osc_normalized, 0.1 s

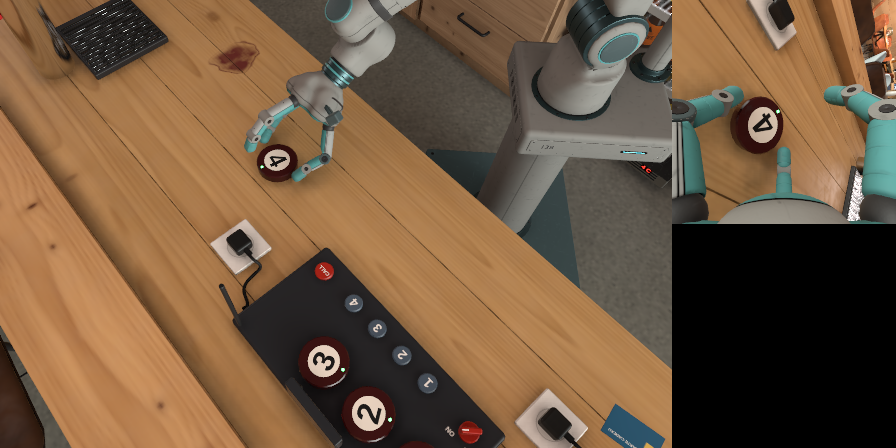R 273 -631 57, 54 -61 -58, -46 -79 41, 113, tips 0 -67 179, 57 33 179, -57 33 179. Camera 896 -460 926, -48 -3 -88, -8 100 0

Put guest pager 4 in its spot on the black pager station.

[0.006, -0.002, -0.038, 0.000, 0.000, 0.000, 0.02, 0.000, 0.007, 0.000, 0.000, 0.000, 0.000, 0.000, 0.000, 0.000]
